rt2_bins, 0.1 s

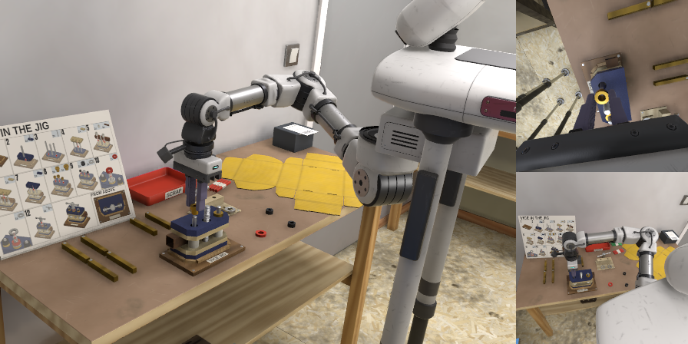R 616 171 974, 0 0 -100, 98 -18 0, 22. Base. Camera -76 1175 1547, 44 -82 -37, -86 -50 9

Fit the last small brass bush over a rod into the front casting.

0 128 128 126 129 127 128 255 128 128 128
